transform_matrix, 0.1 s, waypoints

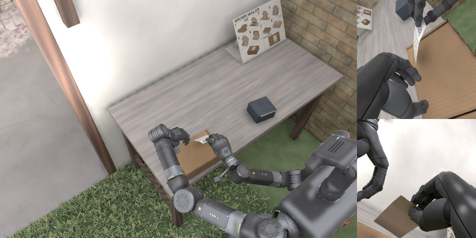R 523 64 955, 88 -7 -46, 46 -4 89, 0, tips 16 42 123, 21 53 125, 3 51 124, -12 49 120, -27 50 109. L 598 178 920, 1 0 -100, -3 100 0, 35, tips 15 -22 124, 21 -72 125, 4 -72 125, -12 -72 122, -28 -75 109. Base. Camera -1 580 2153, 49 -32 -81, -59 -81 -3
right matrix: 0.078 0.463 0.883 0.523 0.997 -0.040 -0.067 0.064 0.004 0.886 -0.464 0.955; gripper: 0.000; thumb: 0.016 0.042 0.123; index: 0.021 0.053 0.125; middle: 0.003 0.051 0.124; ring: -0.012 0.049 0.120; little: -0.027 0.050 0.109
left matrix: -0.999 -0.032 0.006 0.598 -0.032 0.999 -0.004 0.178 -0.006 -0.004 -1.000 0.920; gripper: 0.035; thumb: 0.015 -0.022 0.124; index: 0.021 -0.072 0.125; middle: 0.004 -0.072 0.125; ring: -0.012 -0.072 0.122; little: -0.028 -0.075 0.109
base: 0.000 0.000 0.000

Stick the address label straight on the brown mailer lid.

right matrix: 0.065 0.465 0.883 0.528 0.998 -0.031 -0.058 0.091 0.000 0.885 -0.466 0.948; thumb: 0.017 0.052 0.118; index: 0.020 0.045 0.122; middle: 0.004 0.046 0.122; ring: -0.012 0.048 0.121; little: -0.028 0.050 0.109
left matrix: -0.999 -0.033 0.007 0.598 -0.033 0.999 -0.004 0.178 -0.006 -0.004 -1.000 0.921; gripper: 0.034; thumb: 0.015 -0.021 0.124
